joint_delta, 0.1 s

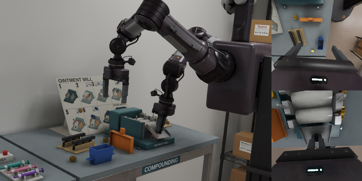R joints 108 11 -119 115 -58 -2 22, 385 -2 84, 13 4 -99, -19 -98 -7, 12. L joints 143 46 -138 110 -73 30 -142, 458 272 252, 0 -1 -100, -96 27 0, 110. Torso joints 803. Base. Camera -428 1528 549, 52 -84 -17, -84 -54 8

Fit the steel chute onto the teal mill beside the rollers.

R499498503486495525491497 L500500500500500500500500 B500500500
